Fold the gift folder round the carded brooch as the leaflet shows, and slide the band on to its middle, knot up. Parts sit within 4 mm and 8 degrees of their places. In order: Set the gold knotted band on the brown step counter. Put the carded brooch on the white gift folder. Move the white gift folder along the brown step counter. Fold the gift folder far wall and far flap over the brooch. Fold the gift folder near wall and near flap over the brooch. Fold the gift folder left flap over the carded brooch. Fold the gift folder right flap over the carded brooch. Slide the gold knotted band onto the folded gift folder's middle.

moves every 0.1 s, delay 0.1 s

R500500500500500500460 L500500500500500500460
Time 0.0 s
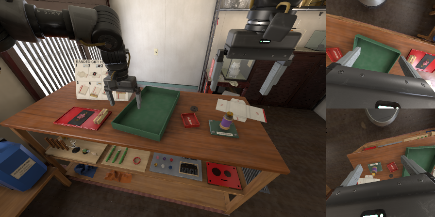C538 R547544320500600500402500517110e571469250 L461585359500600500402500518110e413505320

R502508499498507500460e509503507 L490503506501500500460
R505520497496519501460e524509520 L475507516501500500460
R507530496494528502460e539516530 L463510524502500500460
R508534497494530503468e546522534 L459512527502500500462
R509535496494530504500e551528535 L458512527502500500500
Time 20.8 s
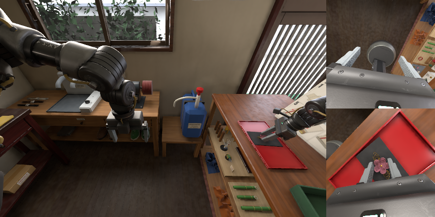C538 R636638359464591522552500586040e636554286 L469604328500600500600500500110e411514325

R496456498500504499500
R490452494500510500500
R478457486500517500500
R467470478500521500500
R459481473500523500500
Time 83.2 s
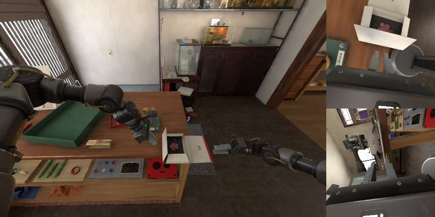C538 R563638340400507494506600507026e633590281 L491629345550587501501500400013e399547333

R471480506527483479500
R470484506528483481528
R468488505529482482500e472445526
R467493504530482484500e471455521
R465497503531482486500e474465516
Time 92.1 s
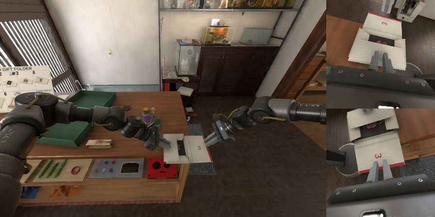C538 R556637347443582500500500600013e623547297 L508636345577564501501500400013e397568332

hold
R501501501
hold
hold
hold
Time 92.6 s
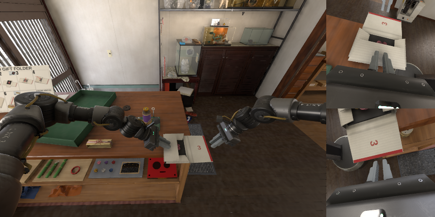C538 R563640348450587500500500600013e623547297 L508636345577564501501500400013e397568332

R498513501500499500500
R496524502
R491522501e496520506
R489508501e498513503
R491495500
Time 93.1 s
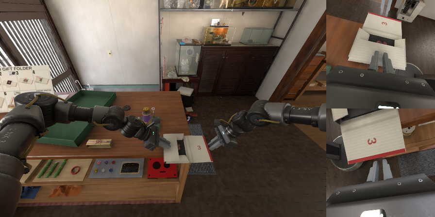C538 R561646348450587499499500600013e621552299 L508636345577564501501500400013e397568332

R496486500
R498482500
R497481500
R494477500
R490472500
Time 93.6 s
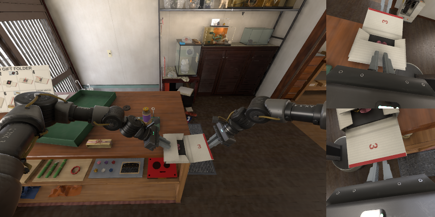C538 R558640348450587499499500600013e622549299 L508636345577564501501500400013e397568332

R484468502
R479468505
R474470508
R470474510
R463479511500499502500
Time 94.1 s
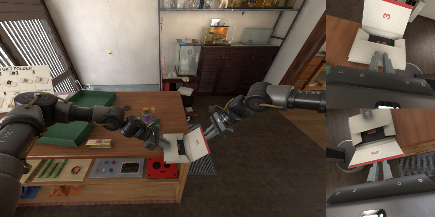C538 R550625350450587500499500600013e618541300 L508636345577564501501500400013e397568333

R458485512500500504500
R458494513500500507500
R461503513500500510500
R465512512500500512500
R469517511500500514500
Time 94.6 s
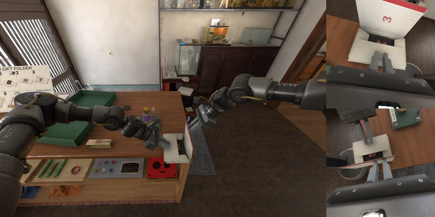C538 R531619356443582499498500600013e608542306 L508636345577564501501500400013e398568333

R472519508500500515500
R476518504500500515500
R481518503500500513500
R487517503500501510500
R492513502500501506500
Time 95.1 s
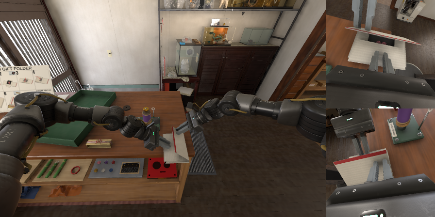C538 R517628359425566498498500600013e605560309 L508636345577564501501500400013e397568333

R496509501500500503500
L497499500
R500503501499500501500 L493495500
R500503501496500500500 L486492500
R499505502493500500500 L478492500500500501500
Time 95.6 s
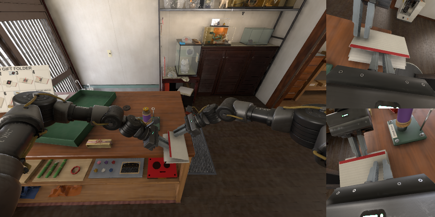C538 R515632360421562498498500600013e605565309 L507635345577564501501500400013e396567332

R498507501 L467488500500500503500
R498510500 L457484501499500506500
R499507499 L451483502499500508500
L447485503500500509531e471472479
L445488503500501509500e470475477
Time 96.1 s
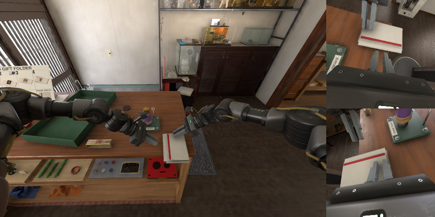C538 R515635360421561494498506600013e602567310 L490629345572569501501499400013e384559325

L444488503500501509500
L443490503499500509500
L444488504499500509500
L445489504499500509500
L445489504500501509500
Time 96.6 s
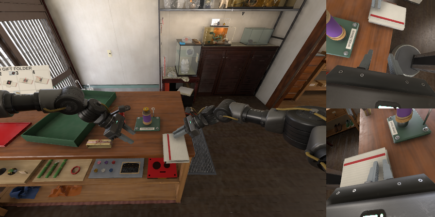C538 R515635360421561494498506600013e602568310 L462623347561579501501500400044e369550313

L443489504500500509500e483488477
L444489504500500509500e486487479
L444488504499500509500
L444490504499500509500
L445496505499500509500
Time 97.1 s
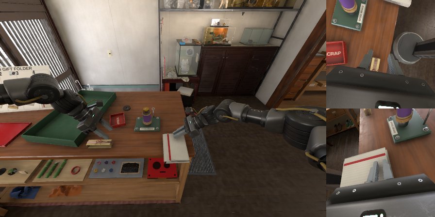C538 R515635360421561495498506600013e602568310 L435617349550587501501500400044e360545301

L450504504500500510500
L471518503500501510500
L492528502500501509500
L503523501499500506500
hold
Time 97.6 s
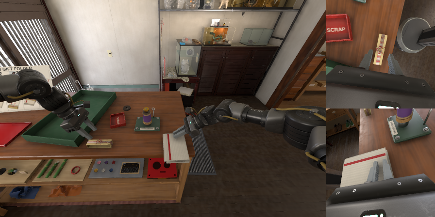C538 R515635360421561495498506600013e602568311 L416622351536593500501500400044e359545299

hold
hold
hold
hold
L520498502500500499497e506496508
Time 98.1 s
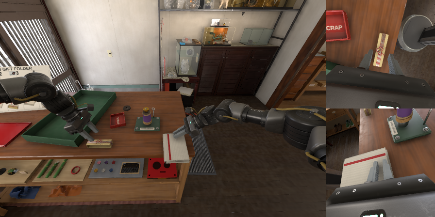C538 R515635360421561495498506600013e602568310 L417624351534594500501499400044e360546301

L540497503501500498500e514493517
L554499503501500497497e519494523
L558503503500500497497
L558505504500500496500
L558506504500500496497
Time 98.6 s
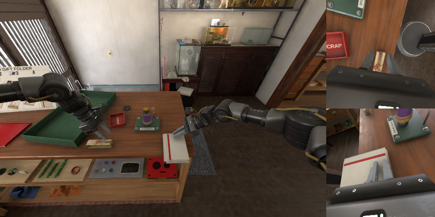C538 R515635360421561495498506600013e602568310 L435624352537593500501500400038e367544309

L559505504501499496500
L559505504501499496497e534500528
L558505504500500496500e535502527
L559505504500500497497e538503527
L558506504501500497500
